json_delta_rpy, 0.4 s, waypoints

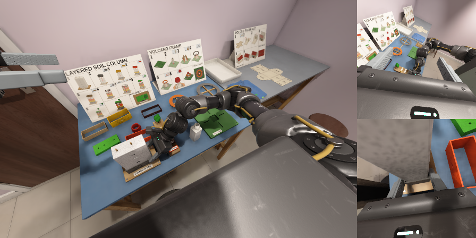R 374 4 53, -5 71 -71, 100 8 1, 58. L 425 100 475, 26 -92 -30, -95 -30 11, 110. Base. Head -25 52. Camera 118 -31 596, 56 -26 -79, -42 -91 0

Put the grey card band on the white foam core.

{"right": {"position": {"x": 0.1, "y": 0.0, "z": -1.1}, "grip": 0.67}, "left": {"position": {"x": 0.2, "y": -0.3, "z": -0.2}}}
